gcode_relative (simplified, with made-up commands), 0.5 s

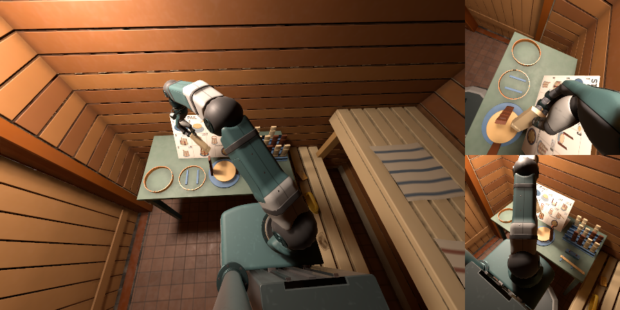R 539 337 1122, -29 -57 -77, 32 70 -63, 7, tips 15 36 124, 24 58 125, 6 57 125. Base. Head -4 58. Camera 9 169 1744, 53 -4 -85, -7 -100 0

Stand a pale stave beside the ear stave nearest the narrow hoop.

G91 G1 X4.3 Y10.1 Z-131.7 A-0.2 B-0.2 C-0.6 S0.0
